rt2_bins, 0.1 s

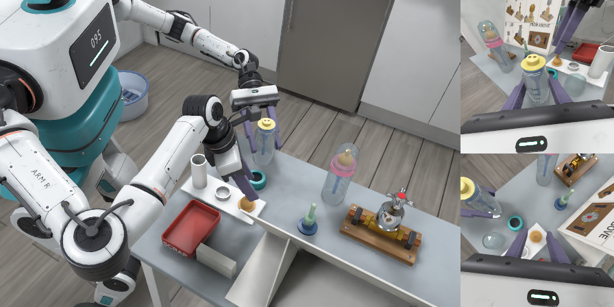R 498 -105 83, 39 11 -91, 28 -96 0, 50. L 525 54 62, 33 -84 -44, -93 -37 0, 57. Base. Camera 513 -672 773, -8 69 -72, 99 14 2

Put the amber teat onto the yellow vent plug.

0 128 128 128 128 128 128 156 128 128 128 128 128 128 151 128 128 128
